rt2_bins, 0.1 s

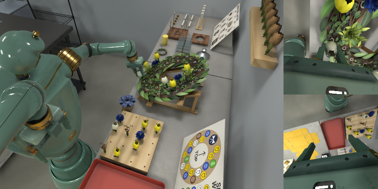R 307 -165 432, 0 0 -100, 0 100 0, 110. L 314 542 116, 35 -1 -94, 94 1 35, 33. Base. Camera 662 -338 971, -24 62 -75, 94 35 -1

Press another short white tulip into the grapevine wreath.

0 128 128 128 128 128 128 0 129 128 126 128 128 128 191 128 128 128
